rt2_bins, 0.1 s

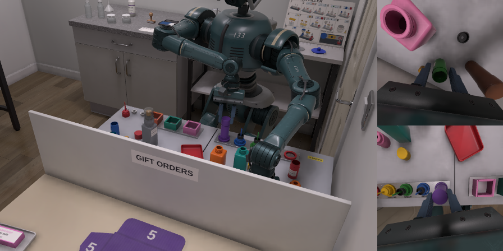R 314 174 100, 18 10 -98, 51 -86 0, 34. L 571 488 42, 0 0 -100, -65 76 0, 45. Base. Camera 1214 802 795, -61 -56 -56, -69 73 3

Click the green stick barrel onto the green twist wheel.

0 128 128 127 128 128 128 199 128 128 127 128 128 128 150 128 128 128
